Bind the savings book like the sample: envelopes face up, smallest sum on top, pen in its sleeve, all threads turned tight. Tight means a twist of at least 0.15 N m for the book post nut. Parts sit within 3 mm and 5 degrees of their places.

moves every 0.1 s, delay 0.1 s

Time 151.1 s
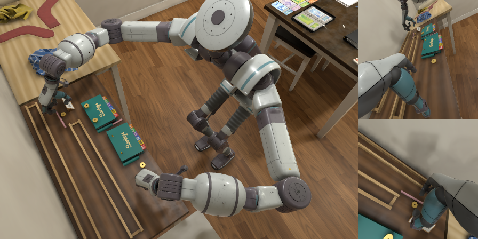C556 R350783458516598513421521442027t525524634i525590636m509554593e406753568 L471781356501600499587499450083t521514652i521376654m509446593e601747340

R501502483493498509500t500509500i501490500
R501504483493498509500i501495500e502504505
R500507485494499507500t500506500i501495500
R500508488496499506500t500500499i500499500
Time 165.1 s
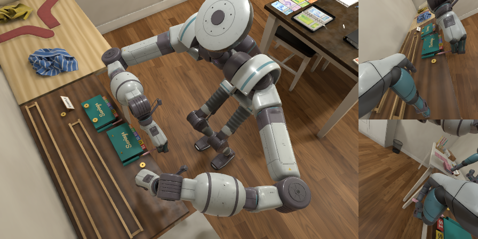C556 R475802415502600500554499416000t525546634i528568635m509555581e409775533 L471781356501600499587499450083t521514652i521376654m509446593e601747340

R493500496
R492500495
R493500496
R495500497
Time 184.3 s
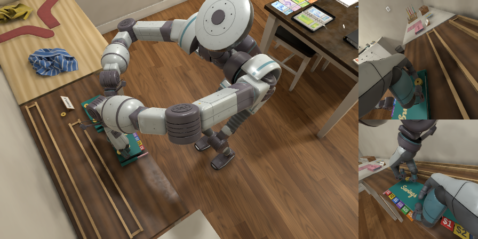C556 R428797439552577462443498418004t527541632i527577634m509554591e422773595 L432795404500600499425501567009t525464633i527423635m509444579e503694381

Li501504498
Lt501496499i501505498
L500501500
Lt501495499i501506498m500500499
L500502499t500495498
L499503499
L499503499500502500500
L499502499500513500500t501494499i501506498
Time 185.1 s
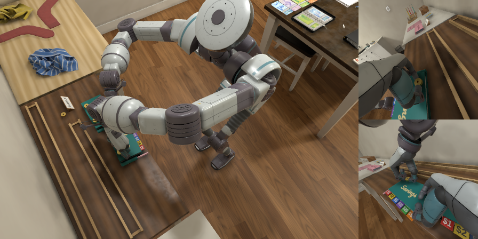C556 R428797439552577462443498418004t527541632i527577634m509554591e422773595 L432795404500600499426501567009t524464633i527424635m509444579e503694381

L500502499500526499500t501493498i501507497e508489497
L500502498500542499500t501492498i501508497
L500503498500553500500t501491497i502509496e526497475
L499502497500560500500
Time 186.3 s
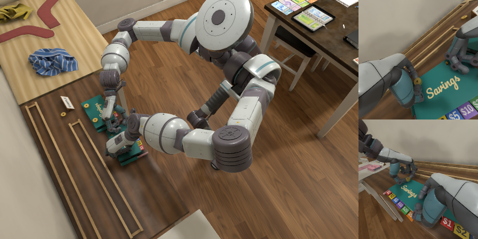C556 R428797439552577463443499418005t526540632i527577634m509554591e422773595 L431795401500600498596501529008t524462633i527423635m509444579e543689355

L499502503502535500500
L499502502501528500500
L499502502501523500500
L498501502501522500500
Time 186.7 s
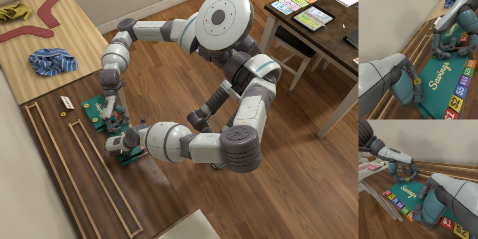C556 R428797439552577463443499418006t526539632i527577634m509554591e422773595 L430796402500600499599500488008t524462633i527423635m509444579e547686355

L498501502501522501500e506521489
L498501502501522501500e511546478
L499502502501524500500e513565473
L499501502501527499500e508568478
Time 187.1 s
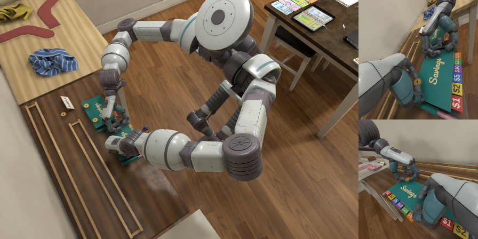C556 R428797439552577463443499418006t526539632i527577634m509554591e422773595 L430796402499600500591501458008t524463633i527424635m509444579e550700349

L499501502501528499500
L499501502500529500500
L498501502500532500500
L499502502500538499500e477534505
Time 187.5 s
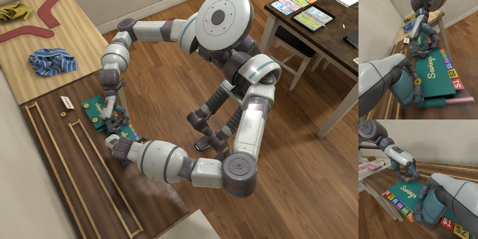C556 R428797439552577463443499418006t526539632i527577634m509554591e422773595 L430796403499600500566501425008t524463633i527424635m509444579e549719345

L499502502500543499500e467527511
L499502503500550499500e459521517
L499502503500557499500e448516525
L500502502499561499500
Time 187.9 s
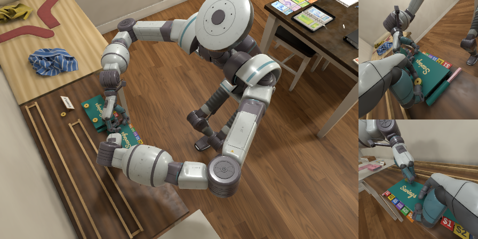C556 R428797439552577463443499418006t526539632i527577634m509554591e421773595 L430796404499600501505501400008t524463633i527424635m509444579e533729351

L500501502499562499500e444503535
L501502501498562498500e446492538
L501501500498561498500e453485537
L502501499497561499500
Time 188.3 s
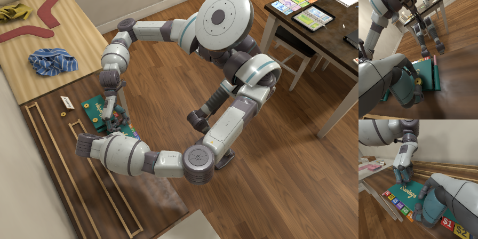C556 R428797439552577463443498418006t527540632i527577634m509554591e422773595 L430796405500600502428501431008t525463633i527424635m509444579e513728364

L502501498498561499500e471486527
L501502498497554499500e478475523
L500501498497542499500e486472517
L500501498498525500500
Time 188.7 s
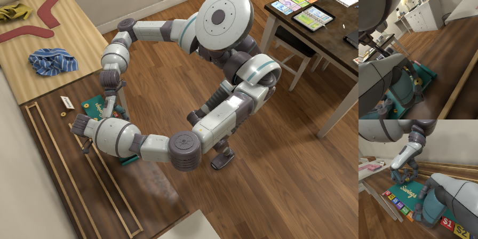C556 R428797439552577462443498418005t527540632i526578634m509554591e422773595 L432796405501600501400501497008t524463633i527424635m509444579e504721372

L499501497499511500500
hold
hold
Lt502493498i501508496
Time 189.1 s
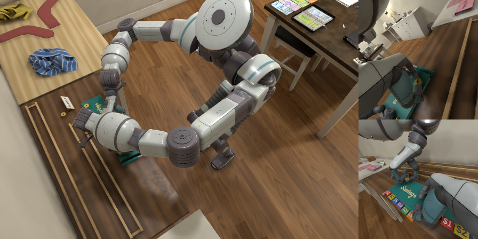C556 R428797439552577462443498418005t527540632i526578634m509554591e422773595 L432796405501600500400501507008t525463633i527424635m509444579e503719373

L499500498t501497499i500504498
Lt499500500i501500500
Lt500501500i501500500
Li500499500
L499500499500498500500t501501500
L498500499500488500500t500502499i499498499e501500499
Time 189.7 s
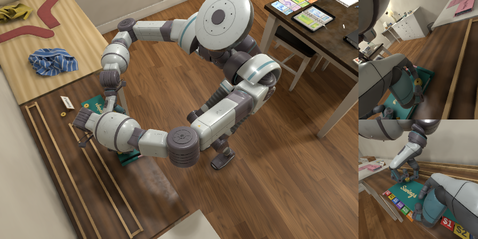C556 R428797439552577462443498418005t527540632i526577634m509554591e422773595 L432795405501600500400501506011t524464633i527422635m509444579e503719373

L498499499500475500500t500506501i499494499m500501502
L498500500500458500500t500506500i499492500m500501507e510493492
L498501500501446500500t500503500i499495500m500502509e517492485
L497499499501440500500t500499499m500501509
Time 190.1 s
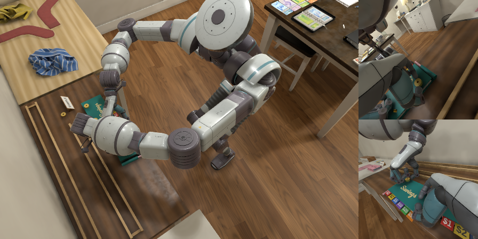C556 R428797439552577462443498418005t527540632i526577634m509554591e422773595 L431795405501600499406500466019t524470634i526415635m509445583e507717370

L497500498501440500500m500500507
L497500498501439501500t500499500e544508464
L498500498502438501500m500499503e552499463
L498500498502437502500
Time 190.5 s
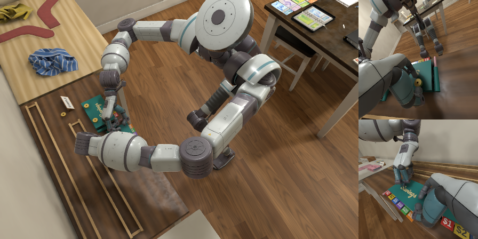C556 R428797439552577462443498418006t527540632i526577634m509554591e422773595 L430795404501600499462499407018t524469633i525414635m509446592e522719358

L499500497502438502500e557485469
L499500498502443502500
L500499498502448502500e543466487
L500500499501454502500
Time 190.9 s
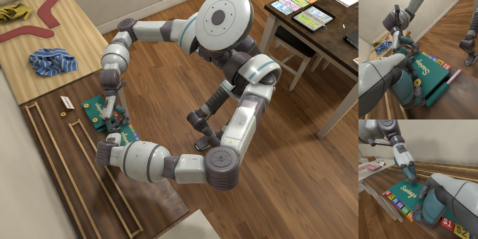C556 R428797439552577462443498418005t527540632i526577634m509554591e422773595 L430795403501600500542500409018t524469633i525414635m509445593e542710349

L500499499501461502500
L501500499501467502500e509449512
L501500499500470501500
L500500500500472501500
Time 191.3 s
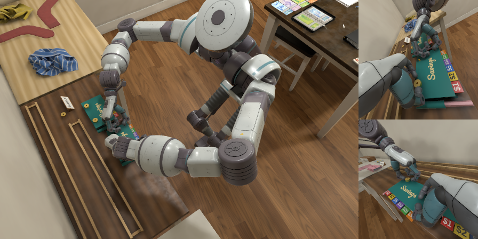C556 R428797439552577462443498418006t527540632i526577634m509554591e422773595 L430795403500600501582501443018t524469633i525414635m509445593e546690354

L500500501500479500500
L501500499499486500500
L501501498499490500500e485463532
L501501499499490500500e490475523
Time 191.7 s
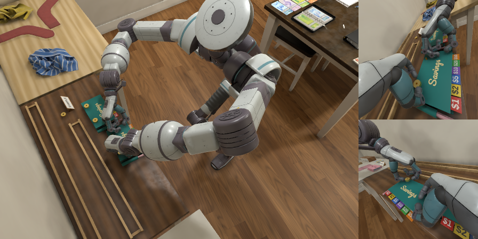C556 R428797439552577462443498418005t527540632i526577634m509554591e422773595 L430795403499600501595501468018t524469633i525414635m509445593e539670367

L500501499500490500500e495488512
L500501499500490500500e498492507
L500501500500490500500e499496503
L500500500500490500500
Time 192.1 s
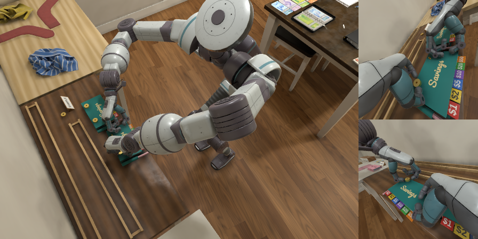C556 R428797439552577462443498418006t527540632i526577634m509554591e422773595 L430795403499600501598501481018t524469633i525414635m509445593e538666371

L499500500500490500500
L499501499500489500500e510521480
L499501499500490500500e509522481
L499501499500488500500e509525480
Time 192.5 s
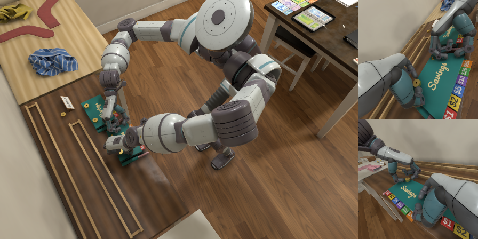C556 R428797439552577462443498418005t527540632i526577634m509554591e422773595 L430795403499600500600501495018t524469633i525414635m509445593e541673364

L500501499500479500500
L501500499500468500500
L501500500500460500500
L501501501499452500500e470503514
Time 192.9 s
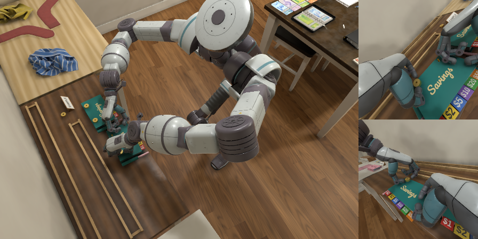C556 R428797439552577462443498418006t527540632i526577634m509554591e422773595 L431795402499600501596501529018t524469633i525414635m509445593e541681360

L501502501499444500500e456496527
L501502502499439499500e447495536
L501501502499438499500e446499539
L501501502499438498500e448503539
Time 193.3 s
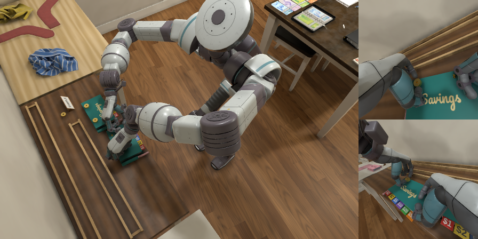C556 R428797439552577462443498418005t527540632i526577634m509554591e422773595 L431795402498600501549500587018t524469633i525414635m509445593e523681370

L501501502499438498500
L500501503499437498500e457516531
L499502503500439498500
L499502503500448498500e473517519
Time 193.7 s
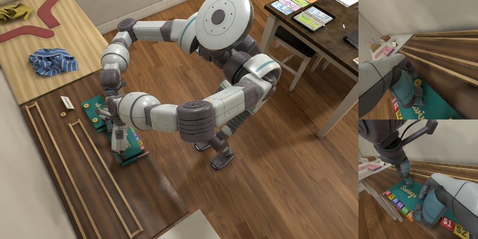C556 R428797439552577463443499418005t527540632i526577634m509554591e422773595 L432795403499600499465500594018t524469633i525414635m509445593e507687381

L499503502500461498500
L499502502500478499500
L499502501500491499500
hold
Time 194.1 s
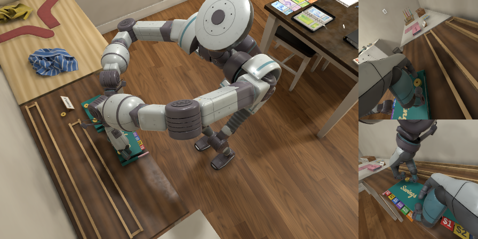C556 R428797439552577463443498418006t527540632i527577634m509554591e422773595 L432795404500600499427500568018t524469633i525414635m509445593e502691383

hold
hold
L500501499t500497500i500503500
L501502498t500495500i500504500
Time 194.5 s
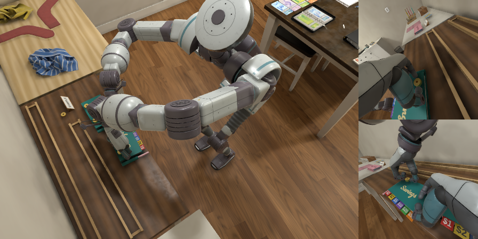C556 R428797439552577463443498418006t527540632i527577634m509554591e422773595 L432795404500600499426501568018t524468633i525415635m509445593e502691384

Li500504500
Li500504500
Lt500503500i500504501
Lt500503500i500504501
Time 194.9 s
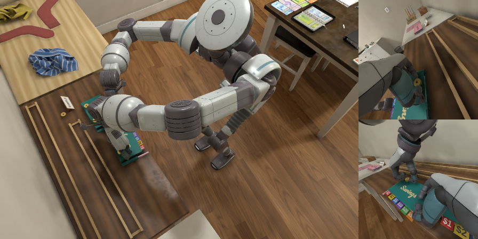C556 R428797439552577462443498418005t527540632i527577634m509554591e422773595 L432795404500600499427501568013t524466633i526420635m509445593e502691383

Li500505500
L499501500500502500500i501505500
L499501500500512500500i500501500
L500501499500525500500t501496499i501503498m500500499e510501488
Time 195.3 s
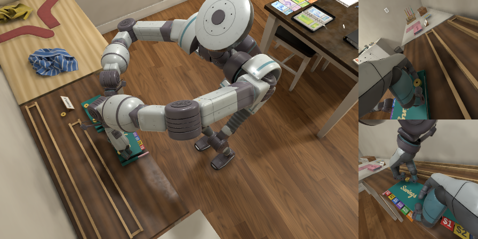C556 R428797439552577463443499418006t527540632i527577634m509554591e422773595 L432796403501600499430501572013t524468633i526424636m509445593e503690383

L500501498500541500500t501493498i501506497m500501496e519502478
L500501498500552500500t501491497i502509495e528508467
L499500498500559500500m500500496
L499500498500561501500t500492497i501509496m500500496
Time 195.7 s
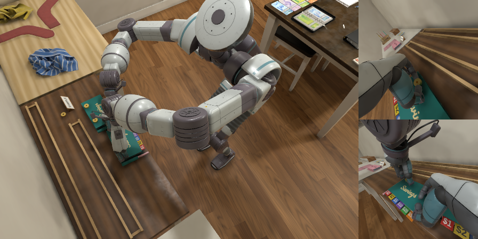C556 R428797439552577462443498418006t527540632i526577634m509554591e422773595 L432796403501600499489501599008t525464632i527425635m509446589e513692372

L499499498500562501500m500500496e548490467
L499500499501562501500t500493498m500500496e554493465
L499500499501562501500i502510496m500500496e556500465
L499500499501560501500m500500496e555504467
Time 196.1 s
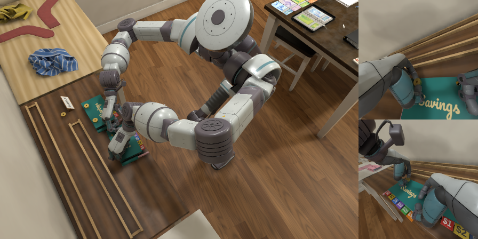C556 R428797439552577462443498418006t527540632i526577634m509554591e422773595 L432796402500600499568501574008t525463633i526425635m509446583e532690360

L499500500501554501500
L499500500501546501500m500499497e536503482
L498500500502541501500
L498500500502535500500e515492497
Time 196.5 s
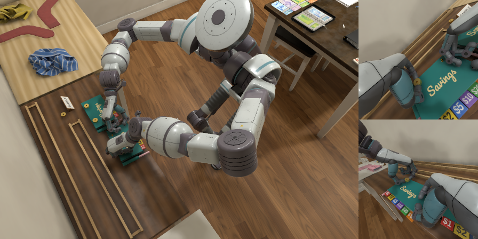C556 R428796439552577463443499418006t527540632i527577634m509554591e422773595 L431796402500600499599501515008t524463633i527425635m509445580e546690353

L498500500502528500500
L498500500501524500500
L498500500501522501500
L498500500501522501500e507521489
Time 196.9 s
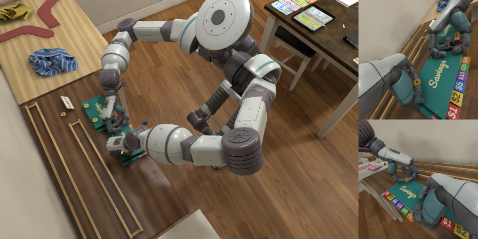C556 R428796439552577463443499418006t527540632i527577634m509554591e422773595 L431796402499600500598501479008t524464633i527425635m509445579e548688354

L497500500501522500500e511543480
L498500500500524500500t500495498i501507497m500499499e510562477
L498500500500527500500t500498499i500505498e507565480
Re500500500 L498500500500529500500t500497498
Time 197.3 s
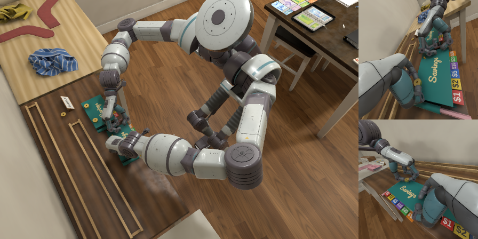C556 R428796439552577463443498418006t527540632i527577634m509554591e422773595 L431796402499600500586501448009t525464634i526425636m509444578e552708346

L498501500500530500500t500495498i501507497
L498500500500533500500t500495498i502508496
L499502500500539499500t500494497i502509495
L498501500500544499500t500492497i502510495e465527512
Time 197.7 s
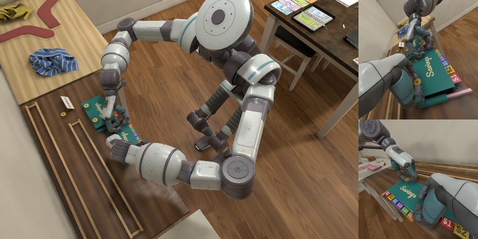C556 R428797439552577463443498418006t527540632i527577634m509554591e421773595 L430796403499600501554501416009t525464633i527425636m509444578e547724345

L498501501499551499500
L498501501499557499500t500493497e446513526
L499501501499561499500e441507532
L499501501498562499500e441498536
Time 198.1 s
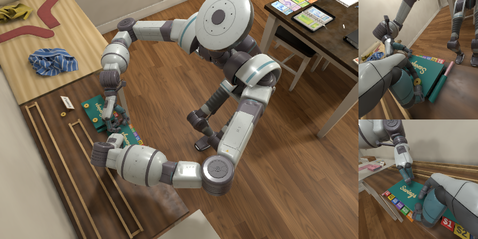C556 R428797439552577463443498418006t527540632i527578634m509554591e421773595 L430796404499600502481502402009t525463633i527425636m509444578e528731354

L500501501498562499500e447490537
L501501500497561498500e451488537
L501501500497561499500e460487533
L500501499497561499500e470486528
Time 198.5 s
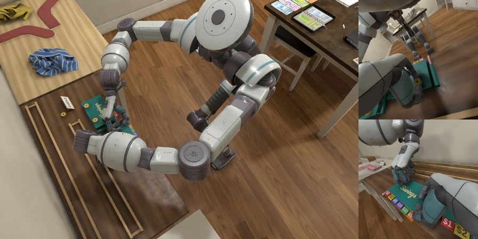C556 R428797439552577462443498418005t527540632i527578634m509554591e421773595 L431796404500600503414501449009t525463633i527425636m509444578e510728366

L500500499497553499500e478475523
L500500499496541499500e486472517
L500500498497524500500
hold
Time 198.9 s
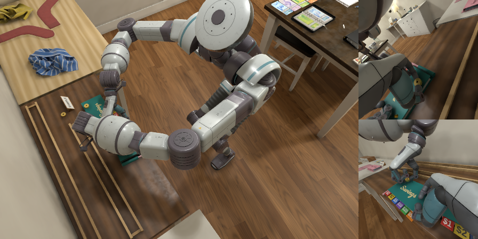C556 R428797439552577462443498418005t527540632i526578634m509554591e421773595 L432796404501600502400501504009t525464633i527425636m509444578e504720372

L499501498498502500500
Lt499495498i501508497
Lt500498499i501505498
hold
